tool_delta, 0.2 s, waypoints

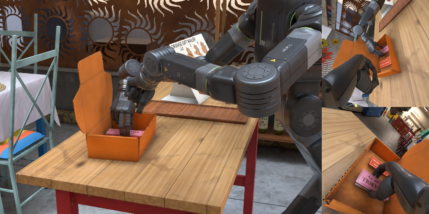R -116 535 1473, 0 100 -2, -19 -2 -98, 45, tips 15 14 125, 23 75 126, 6 75 126, -10 43 56, -22 42 51. L -71 400 1258, -35 94 3, 16 9 -98, 0, tips 16 -41 106, 20 -50 107, 6 -45 63, -10 -43 56, -22 -42 51. Base. Camera 574, 0 29 96, 100 0 0

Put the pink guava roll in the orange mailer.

R500499500500500500507t500496500i500504500m500504500r500500500l501499501 L500500500500500500501t504483489i503515488m500501501r500500500l501501501 B500500500
